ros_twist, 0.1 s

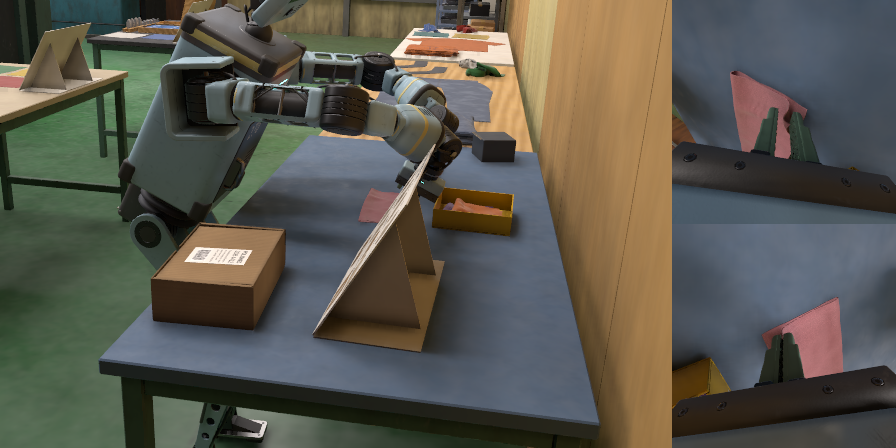R 505 -103 29, -42 9 -90, -91 0 42, 2. L 491 116 29, -41 -34 -85, 90 -1 -43, 16. Base. Camera 646 -1947 662, -15 93 -34, 98 18 3

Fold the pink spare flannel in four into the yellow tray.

right_twist: {linear: {x: 0.027, y: -0.007, z: 0.032}, angular: {x: 0.00, y: 0.00, z: 0.00}}
right_gripper: {position: 0.018}
left_twist: {linear: {x: 0.026, y: 0.013, z: 0.025}, angular: {x: 0.00, y: 0.00, z: 0.00}}
left_gripper: {position: 0.016}
cmd_vel: {linear: {x: 0.000, y: 0.000}, angular: {z: 0.00}}
